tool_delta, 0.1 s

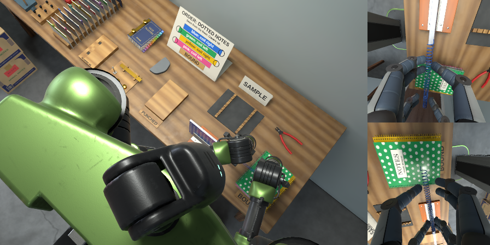R 284 1169 207, -6 99 -8, -67 -10 -73, 26, tips 0 -22 145, 12 21 146, -12 21 146. L 198 1169 286, -8 99 -8, 65 11 75, 8, tips 0 13 145, 12 -13 146, -12 -12 146. Base. Camera 1336, -1 94 35, 100 1 0

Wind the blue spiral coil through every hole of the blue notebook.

R505497514512499499500i500500500m500500500 L499502500546501501492t500492497i500507498m500507497 B500500500
